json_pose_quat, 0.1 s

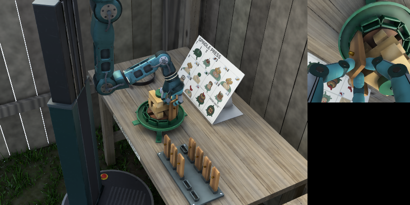R 329 124 182, -3 25 -97, -82 55 17, 16, tips 0 -16 153, 15 8 154, -15 8 154. Base. Camera 506 -1269 1302, -15 76 -63, 98 19 1
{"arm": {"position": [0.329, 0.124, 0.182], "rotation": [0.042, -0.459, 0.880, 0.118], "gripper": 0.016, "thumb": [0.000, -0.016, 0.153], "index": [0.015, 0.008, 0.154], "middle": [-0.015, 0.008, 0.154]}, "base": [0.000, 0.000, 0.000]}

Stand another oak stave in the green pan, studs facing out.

{"arm": {"gripper": 0.008, "thumb": [0.000, -0.020, 0.152], "index": [0.008, 0.004, 0.150], "middle": [-0.008, 0.004, 0.150]}}
